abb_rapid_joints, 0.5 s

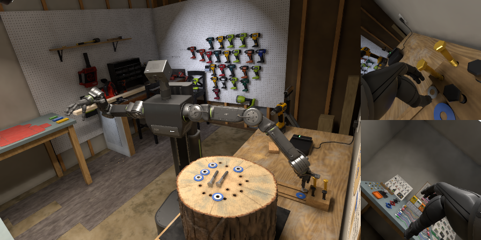R joints 147 103 -101 135 -110 65 -143, 420 -369 1191, 64 0 -77, 77 0 64, 81, tips 13 -10 103, 18 89 104, 3 90 105, -11 90 102, -24 88 86. L joints 27 95 -90 53 102 -64 124, 71 775 758, 0 -1 -100, 96 -27 0, 37, tips 13 -14 105, 20 -64 105, 6 -64 105, -9 -34 56, -18 -33 50. Torso joints 650. Base. Camera 1128 712 1566, -80 -47 -38, -46 88 -12
T_ROB_R: MoveAbsJ [146.7,102.7,-101.5,135.2,-110.2,65.2,-143.4], vmax, fine, tool0;
T_ROB_R: g_MoveTo 80.6;
T_ROB_R: Set_thumb [12.6,-10.4,103.3];
T_ROB_R: Set_index [17.7,89.0,104.3];
T_ROB_R: Set_middle [3.3,89.6,105.3];
T_ROB_R: Set_ring [-10.5,89.9,102.2];
T_ROB_R: Set_little [-23.7,87.9,85.7];
T_ROB_L: MoveAbsJ [27.2,95.1,-89.9,52.5,101.9,-64.1,124.1], vmax, fine, tool0;
T_ROB_L: g_MoveTo 37.1;
T_ROB_L: Set_thumb [12.8,-14.3,104.7];
T_ROB_L: Set_index [19.7,-63.7,105.1];
T_ROB_L: Set_middle [5.5,-64.3,104.8];
T_ROB_L: Set_ring [-8.7,-34.0,55.8];
T_ROB_L: Set_little [-18.2,-33.2,50.5];
Set_torso [650.3];
Set_base [0.0,0.0,0.0];

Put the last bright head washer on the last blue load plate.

T_ROB_R: MoveAbsJ [146.7,102.6,-101.5,135.3,-110.3,65.2,-143.4], vmax, fine, tool0;
T_ROB_R: Set_thumb [12.5,-10.3,103.3];
T_ROB_L: MoveAbsJ [27.0,93.8,-90.2,51.1,102.0,-63.6,123.9], vmax, fine, tool0;
T_ROB_L: g_MoveTo 36.8;
T_ROB_L: Set_thumb [12.1,-14.3,104.0];
T_ROB_L: Set_index [19.8,-63.6,105.2];
T_ROB_L: Set_middle [5.6,-64.5,104.9];
T_ROB_L: Set_ring [-8.3,-34.0,55.6];
T_ROB_L: Set_little [-18.0,-33.2,50.5];
